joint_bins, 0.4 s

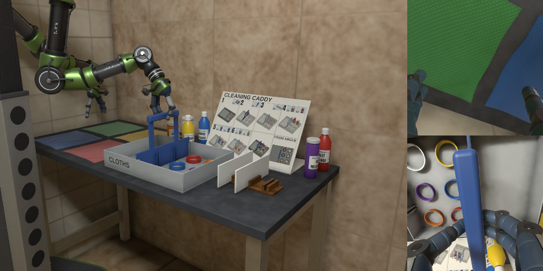R joints 58 -20 129 -27 -77 -129, 211 -507 205, 10 -5 -99, 32 95 -1, 16, tips 0 -17 144, 12 15 145, -12 16 145. L joints -13 39 37 9 -115 14, 584 93 104, 0 0 -100, -100 0 0, 126, tips 0 75 145, 12 -74 147, -12 -74 147. Torso joints 816. Base. Camera -982 -1086 489, 91 32 -26, 33 -94 0

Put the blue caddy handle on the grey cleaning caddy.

128 129 130 128 126 127 2 128 128 128 128 128 128 128 128 128 128 128 128 128 128 128 255 128 128 128 128 128 128 128 128 128 128 128 128 128
